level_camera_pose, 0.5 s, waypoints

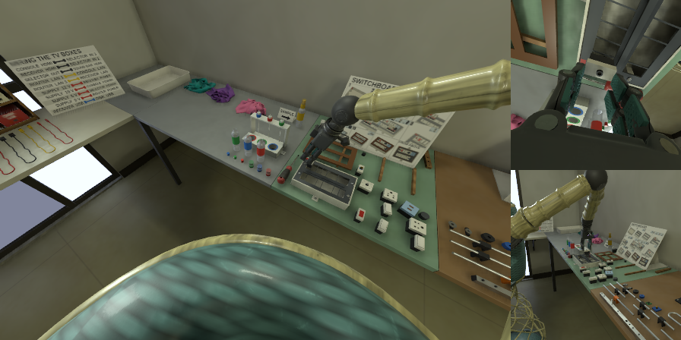R 224 504 495, -21 96 16, -54 2 -84, 43. Base. Camera 601, 0 77 63, 100 0 0
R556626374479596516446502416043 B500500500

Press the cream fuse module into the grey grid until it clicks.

R555629374479596517446503416034
